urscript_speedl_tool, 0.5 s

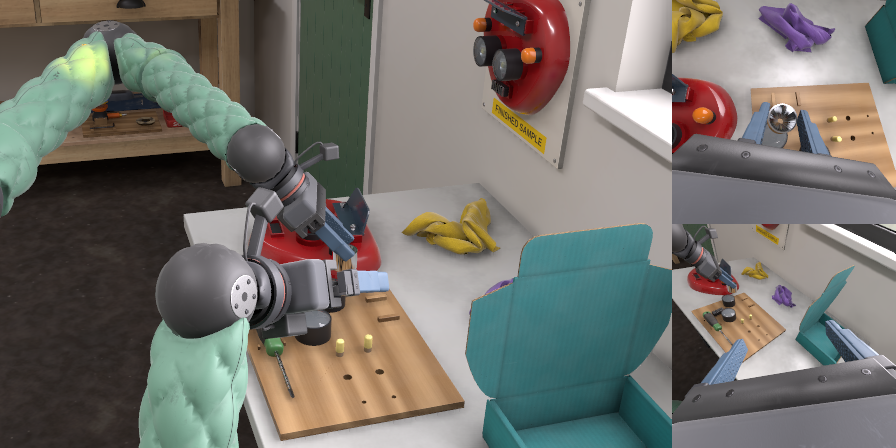R 12 517 821, 53 43 73, 83 -42 -36, 110. L 39 702 1251, 68 74 0, 0 -1 -100, 39. Camera 1608, 2 47 88, 100 -4 0

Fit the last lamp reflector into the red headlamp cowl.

speedl(in_tool([-0.001, 0.001, 0.000, 0.00, 0.00, 0.00]), a=5) # right
rq_move(0) # right
speedl(in_tool([-0.040, -0.212, -0.041, 0.46, 0.00, -0.49]), a=5) # left
rq_move(175) # left
